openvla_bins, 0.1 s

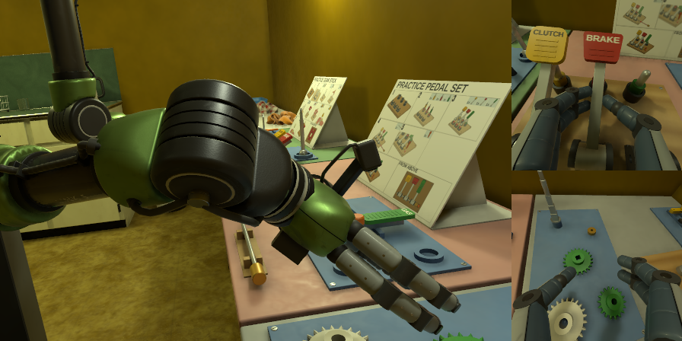R 148 111 361, 80 60 -1, -6 6 -100, 59, tips 0 -39 145, 12 37 146, -12 37 146. L 18 -43 1139, 88 39 28, 18 26 -95, 13, tips 0 16 145, 12 -15 147, -12 -15 147. Base. Camera 325, -8 -96 -25

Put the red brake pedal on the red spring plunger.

128 128 128 106 112 129 120 128 128 128 128 128 128 128 128 128 127 122 126 128 128 128 38 128 130 128 128 127 128 128 127 128 128 128 128
